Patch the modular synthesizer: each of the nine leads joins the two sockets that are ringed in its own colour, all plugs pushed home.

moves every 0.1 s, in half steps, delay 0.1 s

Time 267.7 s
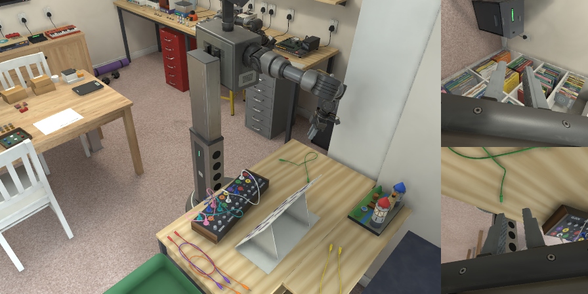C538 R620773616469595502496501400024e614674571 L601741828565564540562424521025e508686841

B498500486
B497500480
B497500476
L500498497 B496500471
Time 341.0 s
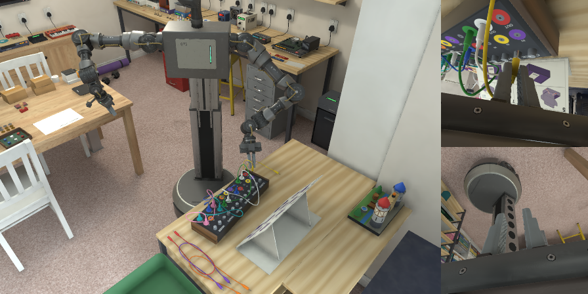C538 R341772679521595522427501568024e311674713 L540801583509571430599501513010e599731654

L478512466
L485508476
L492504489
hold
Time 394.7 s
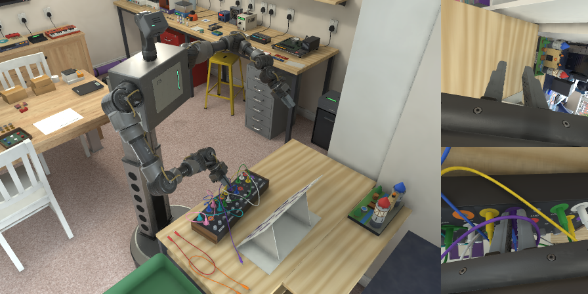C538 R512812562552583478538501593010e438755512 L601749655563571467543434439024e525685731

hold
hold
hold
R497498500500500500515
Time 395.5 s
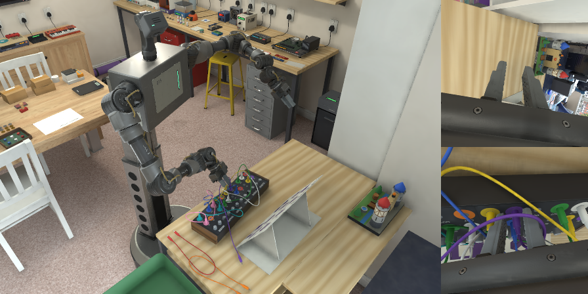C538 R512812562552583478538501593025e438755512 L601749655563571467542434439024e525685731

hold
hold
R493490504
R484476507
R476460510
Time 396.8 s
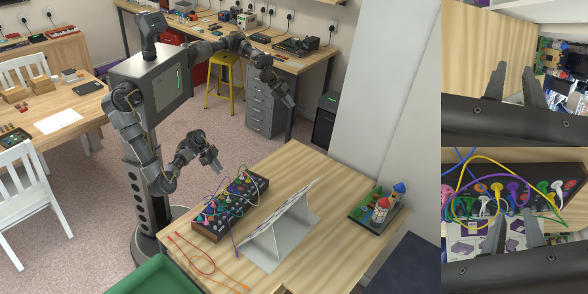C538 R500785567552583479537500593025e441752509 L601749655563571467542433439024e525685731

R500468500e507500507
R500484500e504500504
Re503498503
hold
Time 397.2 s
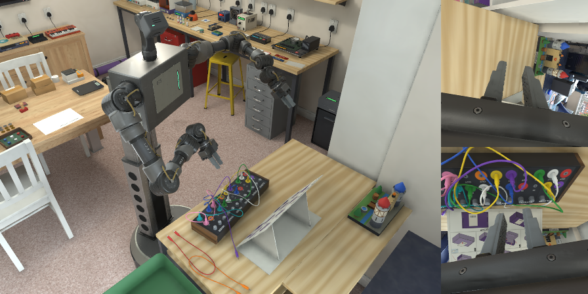C538 R500779567552583478538501593025e442752510 L601749655563571467542433439024e525685731

R500500500
hold
B500500505
B500500519
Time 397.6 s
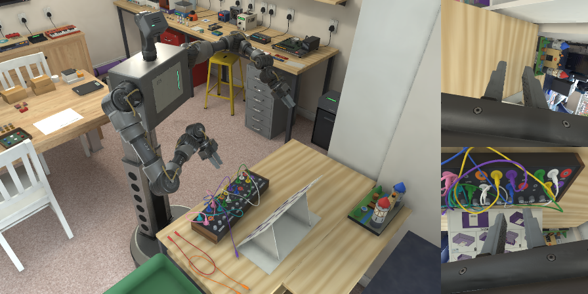C538 R500779567552583479537501593025e442751510 L601749656563571467543434439024e525685731

L499500501 B500500537
L499500507 B500500551
R500500506 B500500556
B500500550
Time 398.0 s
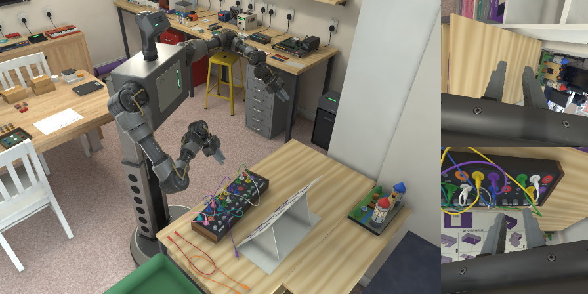C538 R506779580554583486524501597025e456751515 L593749682567571476551434445024e507685745

R500500500 B500500537
R500500494 B500500518
L500498492
R500500494 L503498492
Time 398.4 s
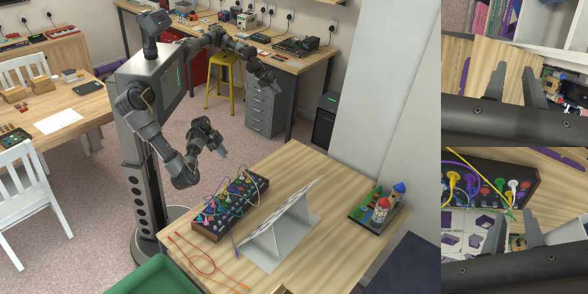C538 R508779587555583490517501598025e463751518 L587749694568571481554433449024e498685752

hold
hold
hold
hold
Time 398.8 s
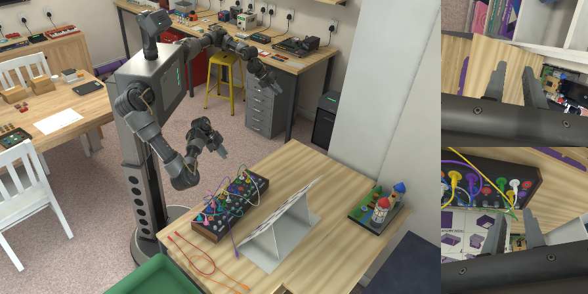C538 R508779586555583490518501598025e463751518 L588749693568571481554433449024e498685751

L499500499
hold
hold
hold
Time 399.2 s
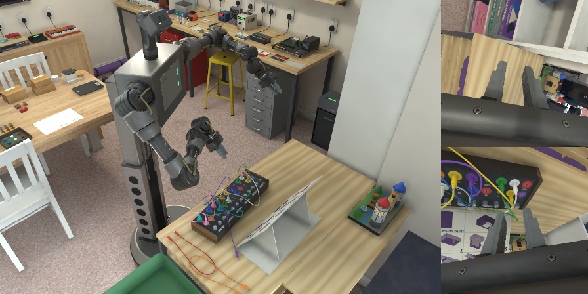C538 R508779586555583490518501598025e463751518 L588749693568571481554434449024e498685751

R500500486500500500506
R503500466497496500500
R510500442489488500500
R515498427482478501500
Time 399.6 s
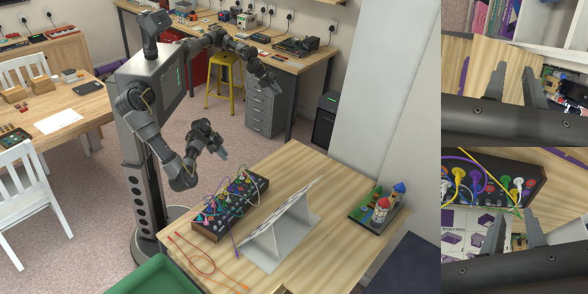C538 R509779578556582488512506599031e460751513 L588749693568571481554434449024e498685751

R522500425470466501500
R526500432462458501500
R529498435458452503500
R527498434456452504500
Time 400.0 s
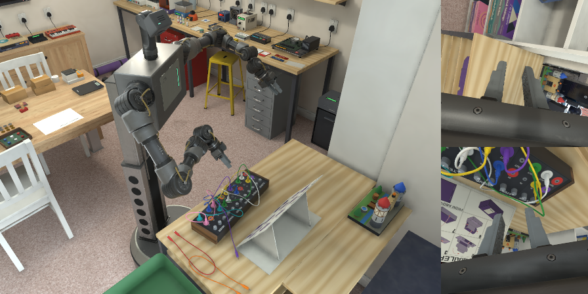C538 R514779565558580485485529595031e454749502 L588749693568571481554434449024e498685751

R523498429456452504500
R523498424455452505500
R522498420455452508500
R520498415455452508500
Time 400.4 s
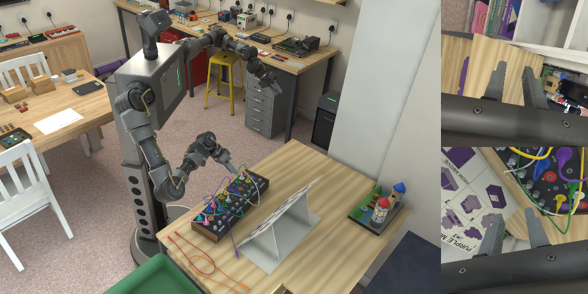C538 R519779550561577480454554570031e447748494 L588749693568571481554434449024e498685751

R518500412453452510500
R516498408453454510500
R513498405453454510500
R511498402453454510500
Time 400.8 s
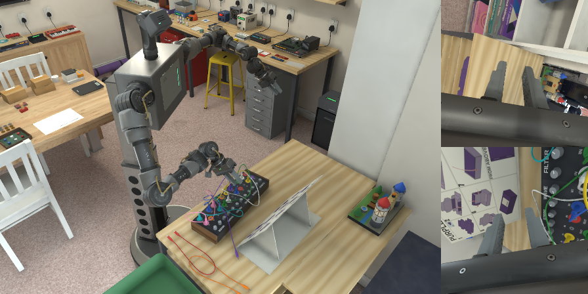C538 R523779531563574476432567530031e433749490 L588749693568571481554434449024e498685751

R511498400452454511500
R506496395452456514500
R504496393452456514500e440538548
R498500390452458517500
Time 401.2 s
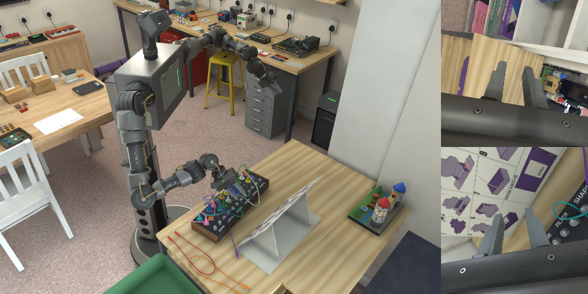C538 R524779509564571472424562483031e418758498 L588749693568571481554434449024e498685751

R494504385452458517500
R489514384453458518500
R485532388455456519500e469436412
R481548398453458521500e468434422
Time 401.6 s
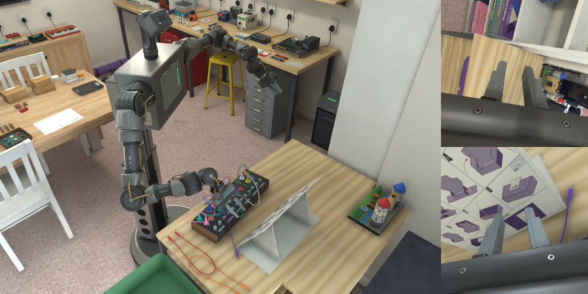C538 R522782485564570468429539442031e412750486 L588749693568571481554434449024e498685751

R475564412453458521500e469444440
R472578426456460521500
R474590445465468518500
R479594459473476513500
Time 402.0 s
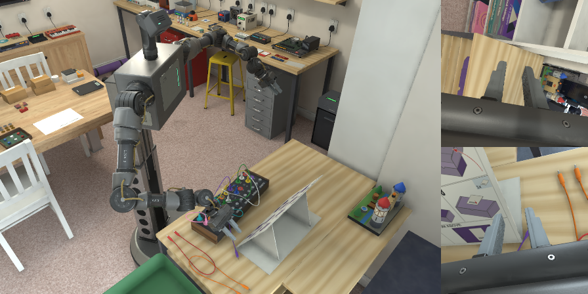C538 R517798469564569465446507416031e408741477 L588749693568571481554434449024e498685751

R489586477486486506500
R494572491494496503500
R499552499499500501500
R499534501
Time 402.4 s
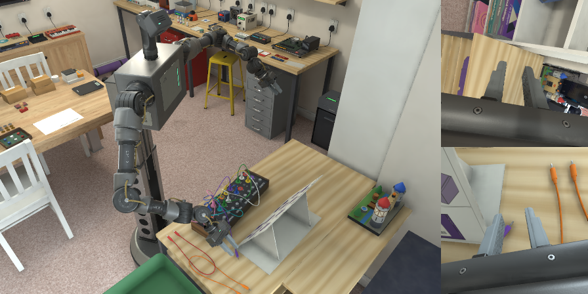C538 R515813466564568464451500413031e410744480 L588749693568571481554434449024e498685751

R500518500
R499508501
hold
hold
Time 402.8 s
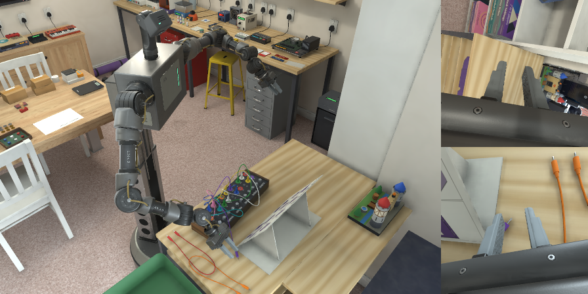C538 R515816466564568464451500413031e410745481 L588749693568571481554434449024e498685751

R506504500504506504500
R510512501507512510500
R514518500510518516500
R516520499511520517500
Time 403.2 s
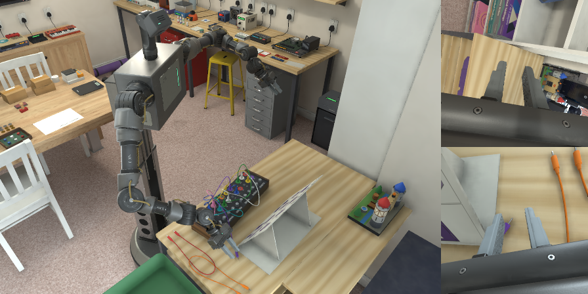C538 R517818466556574462444500417031e415747483 L588749693568571481554434449024e498685751

R514520500513518516500
R510520501510516513500
R507522501506510509500
R504524501
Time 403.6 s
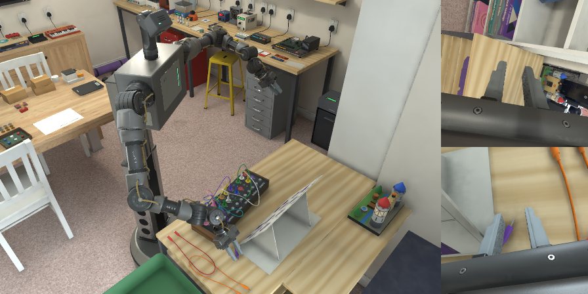C538 R520822466545581462435500424031e423750487 L588749693568571481554434449024e498685751

R501524501
R501520501500500500469
R503512500
R500504500
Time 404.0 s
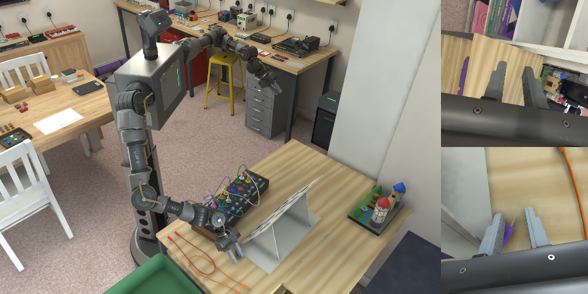C538 R520827466544581462435500424030e425751488 L588749693568571481554434449024e498685751

hold
hold
hold
hold
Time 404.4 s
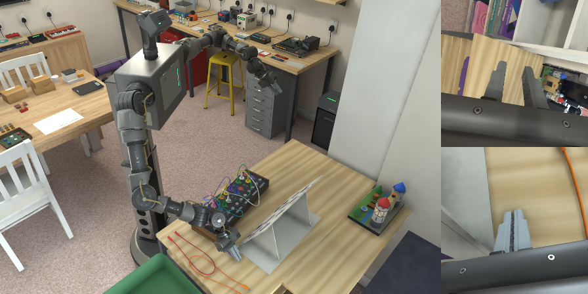C538 R520827466545581462435500424002e425751488 L588749693568571481554434449024e498685751

hold
R499498490
R497496480499498499500
R503496472497494497500
R510498468497488497500
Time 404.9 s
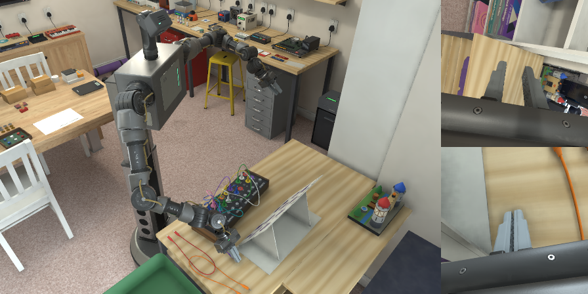C538 R520826463546580462437500423002e424749487 L588749693568571481554434449024e498685751

R514498463499484496500
R516498465497484494500
R514498466497486494500
R513498468496486496500
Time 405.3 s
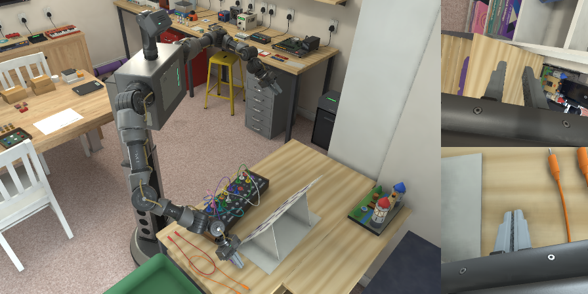C538 R523826456553578466445500416002e427747484 L588749693568571481554434449024e498685751

R510502473497488497500
R509504483499492499522
R504504493
hold
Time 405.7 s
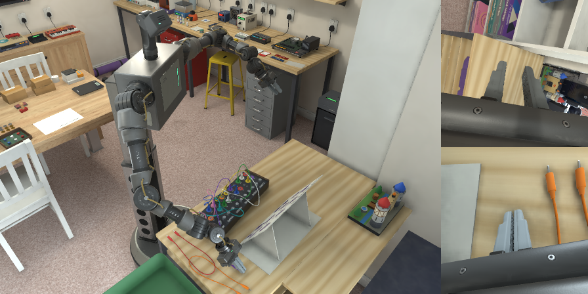C538 R525826452556577468451500413013e429745483 L588749693568571481554434449024e498685751

R500500500
hold
hold
hold
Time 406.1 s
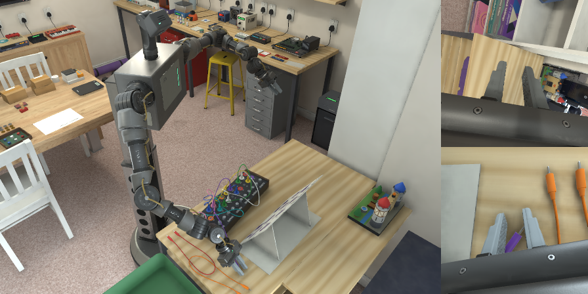C538 R525826452556577468451500413024e429745483 L588749693568571481554434449024e498685751

R499488501e490502501
R496476501497500497500
R480470508492504489500
R465470515489508480500
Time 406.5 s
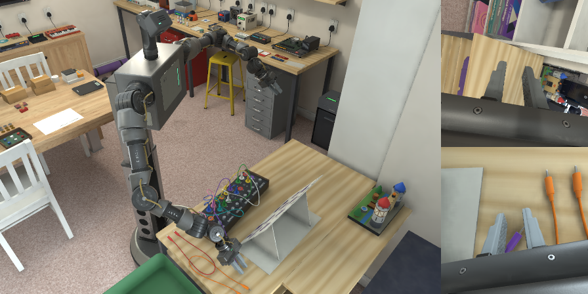C538 R524822452558574466450499414024e424746482 L588749693568571481554434449024e498685751

R455472522486508474500
R456472521485508476500
R465480518486508480500
R476486510492506486500
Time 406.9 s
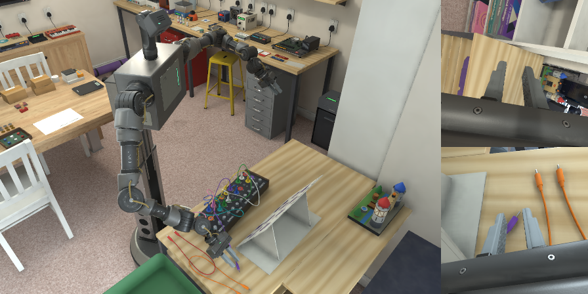C538 R514817457567560455444500417024e410748484 L588749693568571481554433449024e498685751

R487494507496504493500
R496498501497502497500
R500500500
hold
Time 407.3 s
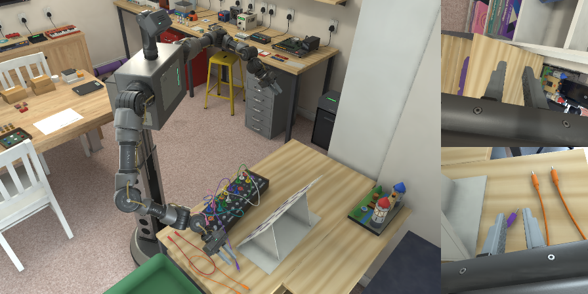C538 R513816457567557453443500418024e408748485 L588749693568571481554434449024e498685751

hold
hold
R507508501501506501509
R516518502504514504500
R523526503507520507500
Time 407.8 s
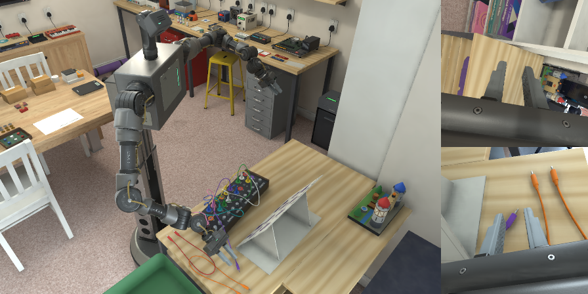C538 R515818457564559451439500420033e411750487 L588749693568571481554434449024e498685751

R527530504508524509500
R523530506506520509500
R513526504503512506500
R504524501501506501500
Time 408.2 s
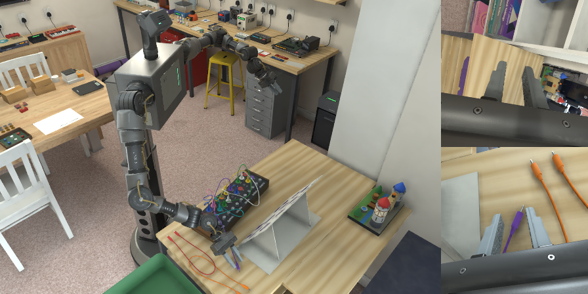C538 R519824458554564446429500429033e420754493 L588749693568571481554434449024e498685751

R501520501500502500467
R500512500
R500504500500500500500
hold
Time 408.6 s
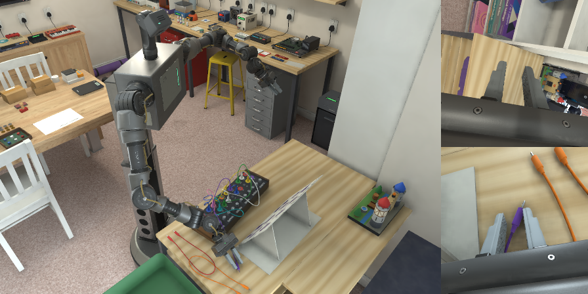C538 R520826458554564445429500430010e422755494 L588749694568571481554433449024e498685751

hold
hold
hold
hold
R496490501
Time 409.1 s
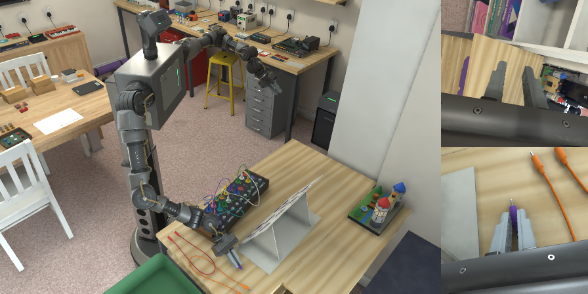C538 R520826458554564445429500430010e422755494 L588749693568571481554433449024e498685751

R491476506
R489456511501500501500
R484442515501498501500
R486434520504494499500
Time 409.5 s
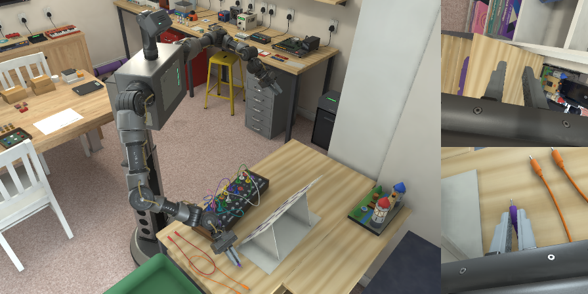C538 R517818460553565446429500430010e417753491 L588749693568571481554434449024e498685751

R490430521510488496500e452478471
R496426527521478487500e442470464
R498418530531470480500
R497404537538462476500
